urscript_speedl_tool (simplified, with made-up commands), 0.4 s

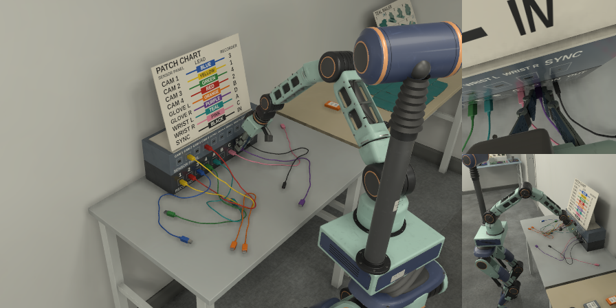R 46 1088 1650, -37 87 33, 68 0 74, 16. Base. Camera 1149, 0 57 82, 100 0 0

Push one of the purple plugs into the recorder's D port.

speedl(in_tool([-0.012, -0.001, -0.007, 0.00, 0.01, 0.00]), a=5)
rq_move(197)
set_base([0.000, 0.000, 0.000])
